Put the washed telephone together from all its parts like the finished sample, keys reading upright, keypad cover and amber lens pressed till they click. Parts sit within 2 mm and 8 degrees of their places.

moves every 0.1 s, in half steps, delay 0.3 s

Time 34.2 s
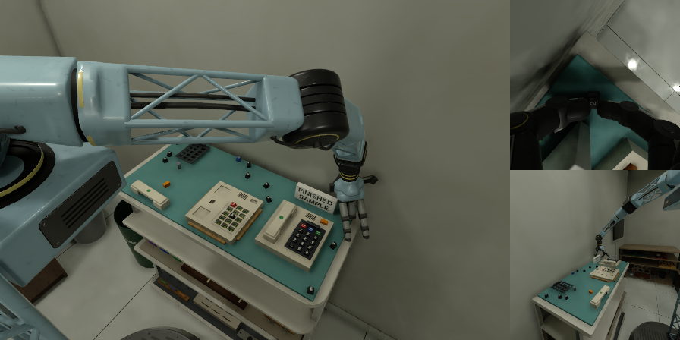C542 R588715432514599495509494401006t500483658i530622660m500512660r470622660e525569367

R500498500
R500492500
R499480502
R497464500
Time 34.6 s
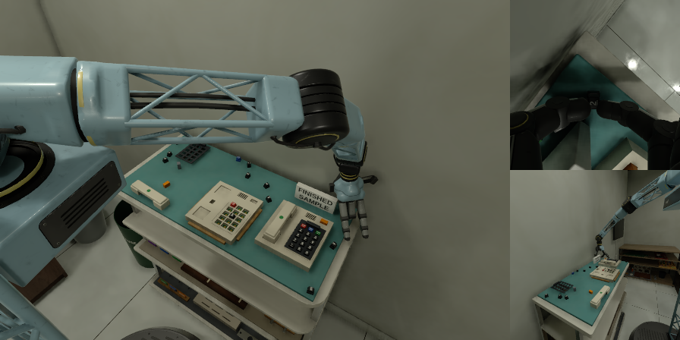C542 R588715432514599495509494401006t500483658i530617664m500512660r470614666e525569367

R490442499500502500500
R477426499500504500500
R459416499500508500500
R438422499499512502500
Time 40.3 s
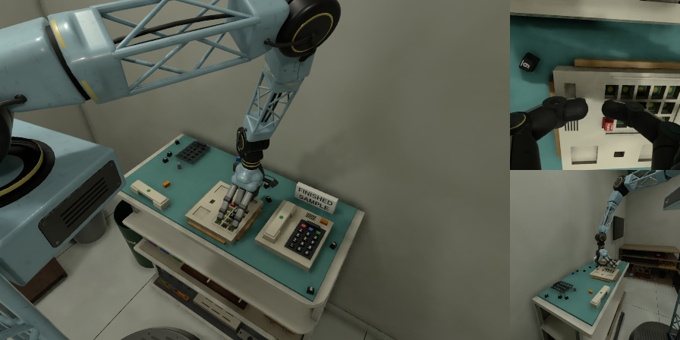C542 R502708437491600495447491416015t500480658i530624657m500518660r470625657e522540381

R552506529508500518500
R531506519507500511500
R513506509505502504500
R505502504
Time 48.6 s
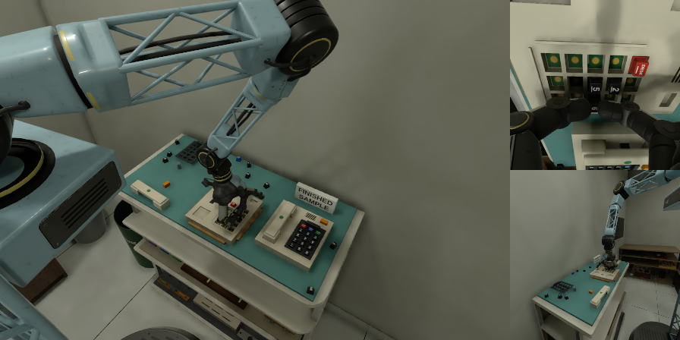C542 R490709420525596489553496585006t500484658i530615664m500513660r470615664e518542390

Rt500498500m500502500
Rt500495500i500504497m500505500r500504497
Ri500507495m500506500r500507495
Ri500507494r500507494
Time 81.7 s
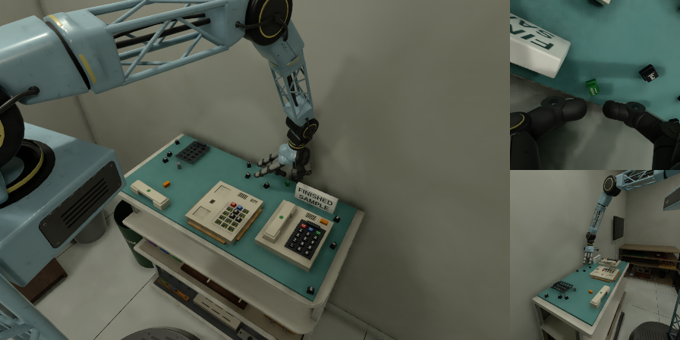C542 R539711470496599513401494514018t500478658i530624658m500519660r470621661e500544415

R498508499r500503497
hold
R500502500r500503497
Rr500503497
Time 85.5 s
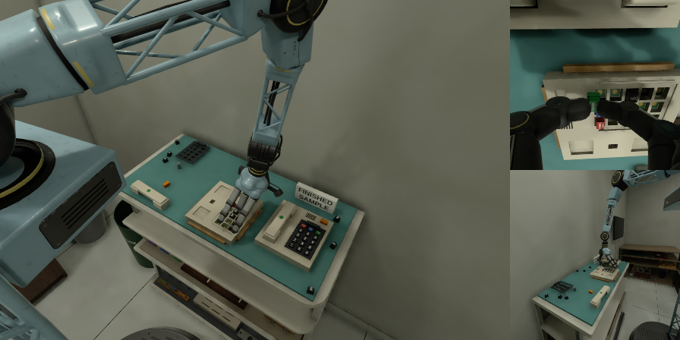C542 R498707429485599503445494417006t500483658i530616664m500512660r470620662e512526395

Re501504498
hold
hold
R500502500
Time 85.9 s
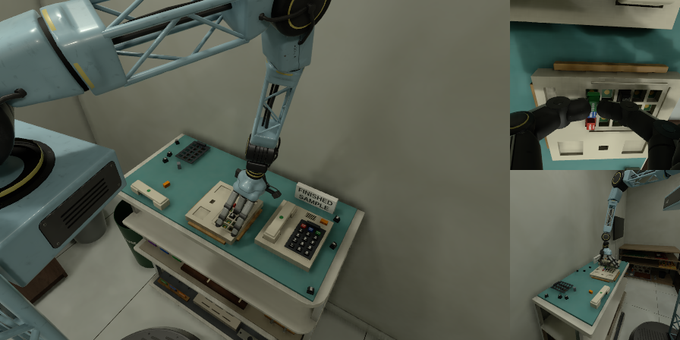C542 R497707428485599502447494415006t500483658i530616664m500512660r470620662e513527394

R502504501501498498500
R502506501
R499506502500500497500
R499506502
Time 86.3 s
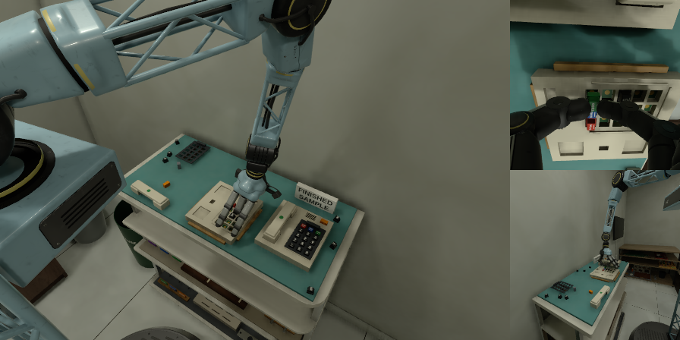C542 R497708428485599502447494415006t500483658i530616664m500512660r470620662e513527395

R499504502501500498500
R500506500
R500506497
R500504500
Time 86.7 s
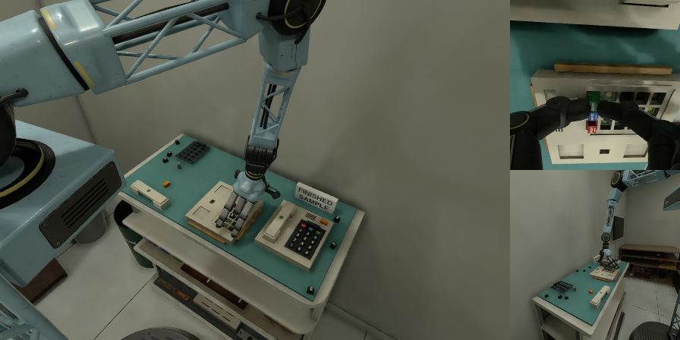C542 R497709429486599502447495415006t500483658i530616664m500512660r470620662e512528397

hold
hold
hold
Rt500501500
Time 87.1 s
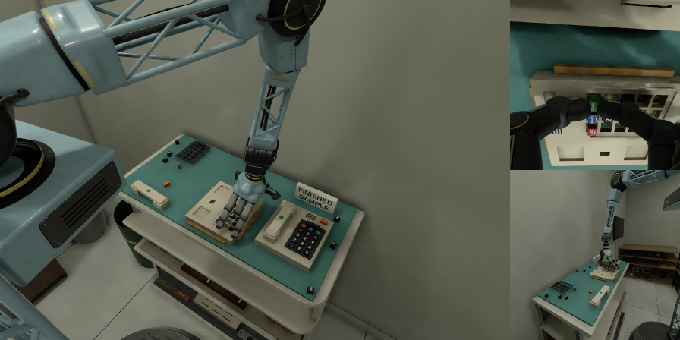C542 R497710429486599503447495415006t500483658i530616664m500512660r470620662e511528397

Rt500501500m500499500
Rt500499500m500501500
hold
Rt500498500m500502500
Rt500497500i500504497m500505500r500502498
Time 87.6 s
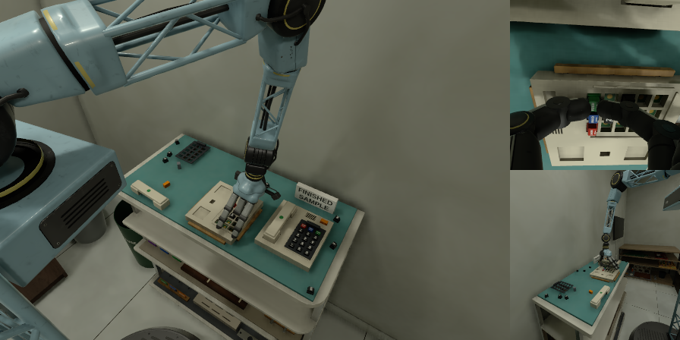C542 R497710429486599503447495415006t500483658i530616664m500512660r470620662e511528397

Rt500498500i500506495r500504497
Ri500507495r500504496
Ri500505496r500504496
Rr500503497
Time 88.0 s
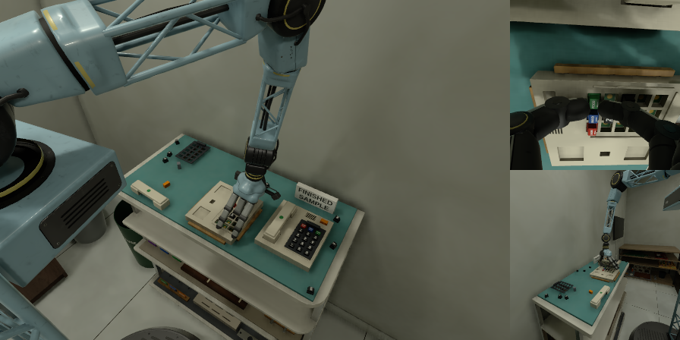C542 R497710429486599503447495415011t500481658i530618662m500515660r470620662e511528397

Ri500501499
R500498500
R499494507500506500500
R500488518498516499500
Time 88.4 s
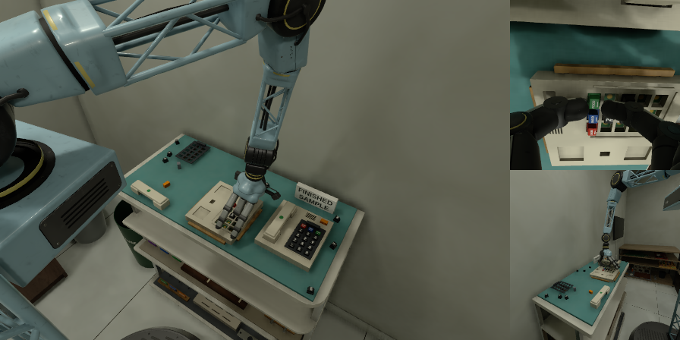C542 R497710429486599503447495415014t500480658i530624658m500517660r470624657e511528397

R500486540497534497500
R501488567497554497500
R500492592495576496500
R502498612493594496500
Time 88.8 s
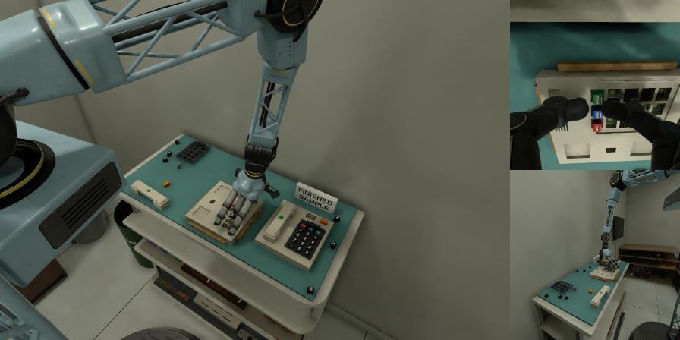C542 R497708433488599503437495422014t500480658i530624657m500517660r470624657e509527401

R501502625490602497500
R503506626490604497500
R504506619491598498500
R503508605493588499500
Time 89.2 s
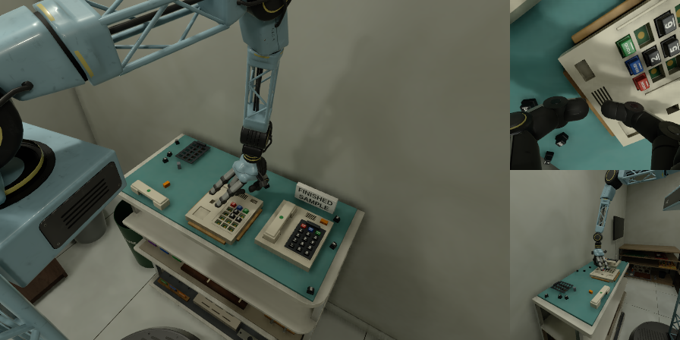C542 R498707455493600504403494476014t500480658i530624657m500517660r470624657e497528416

R502506581496568502500
R501506554499546502500
R502506528499526502500
R502502513500510500500
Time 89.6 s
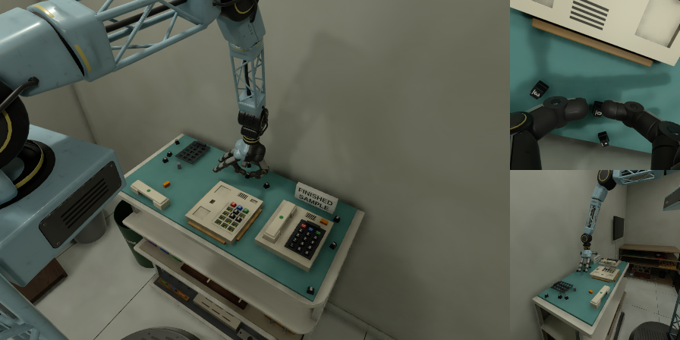C542 R498709477495600502408494539014t500480658i530624657m500517660r470624657e483534429

R500502503
hold
hold
hold
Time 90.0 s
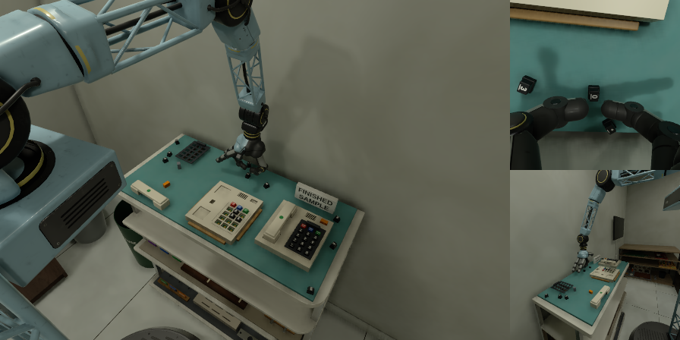C542 R499710481495600502413494550014t500480658i530624657m500517660r470624657e481537431

R500508500
R499518502498500499500
R497524500
R499522502
R500516500
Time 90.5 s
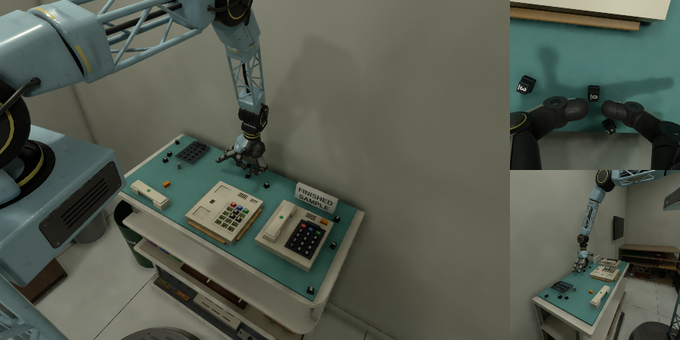C542 R499711481495600503413494549014t500480658i530624657m500517660r470624657e481538431

R501510498
hold
hold
hold
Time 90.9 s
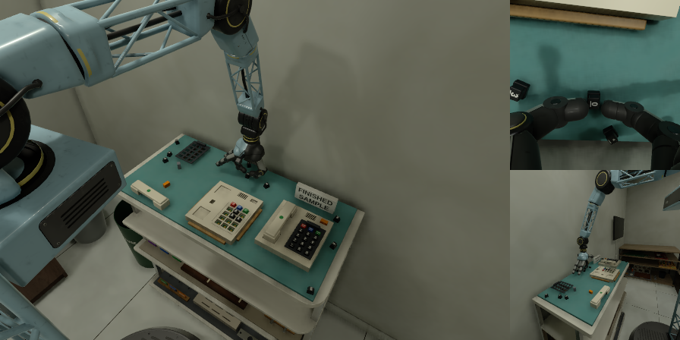C542 R499715481495600502413495549014t500480658i530624657m500517660r470624657e481542432

Rt500504500m500496500
Rt500505500m500495500
Rt500505500m500495500
Rt500504500m500495500
Rt500499499m500499499
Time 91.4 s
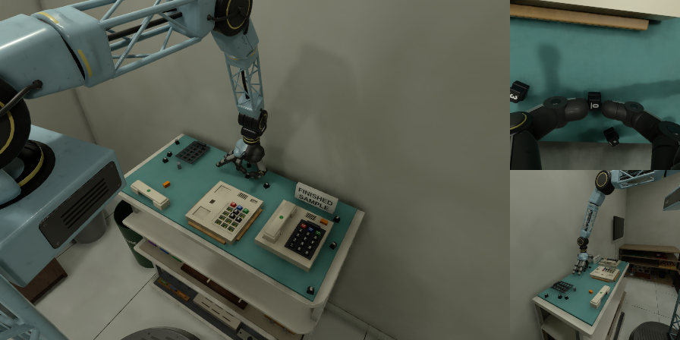C542 R499715481495600502413495549010t500482658i530624657m500516660r470624657e481542432

Rt500500498i500497503m500498498r500497503
Ri500495505r500495505
Rt500502499m500497499r500493505
Ri500498502r500496503
Rr500498502
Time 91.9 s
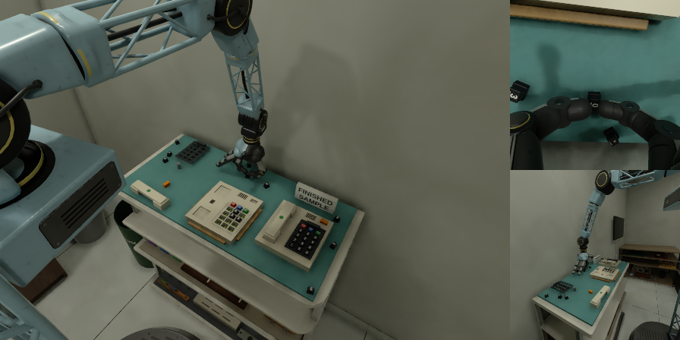C542 R499715481495600502413495549006t500484658i530623658m500513660r470623658e481542432

Rr500498502
hold
R498498499i500499500r500500499
R497492492500506500500r500500499
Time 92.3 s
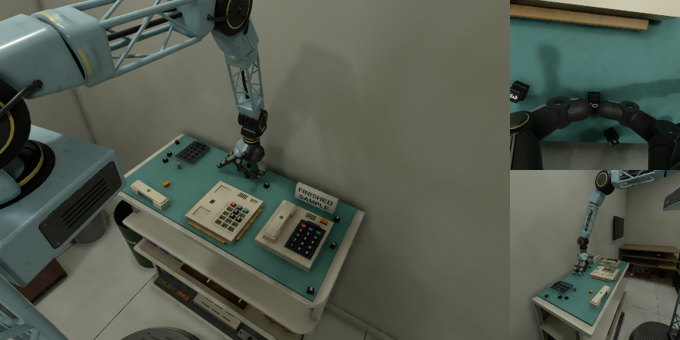C542 R499715481495600502413495549006t500484658i530620661m500513660r470619662e481542432

R494486479500514500500r500499500
R488478458500528500500
R481470436500542500500
R476464417500558500500
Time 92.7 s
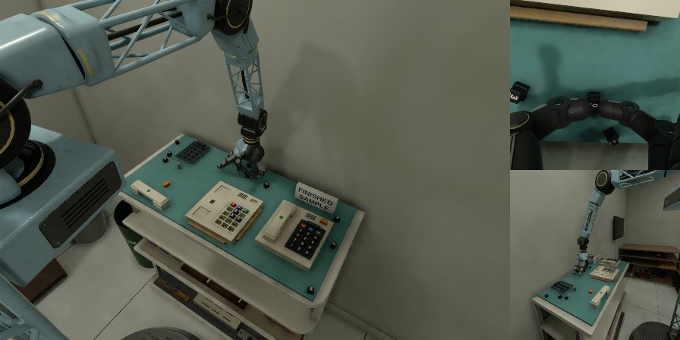C542 R498714480495600502415495552006t500484658i530615665m500513660r470616663e481539432

R472464400500568500500
R469470389499574502500
R467476385499576502500
R467482385497578500500
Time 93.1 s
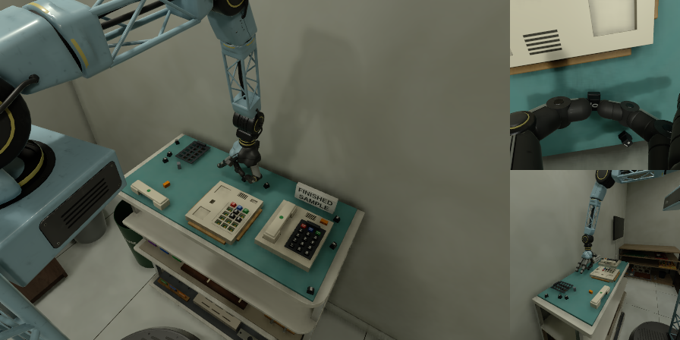C542 R494708466497600504437495578006t500484658i530614666m500513660r470615664e480526430

R467488385497578500500
R467494388499578502500
R470502387499576502500e568504439
R474510399499566502500e576518433
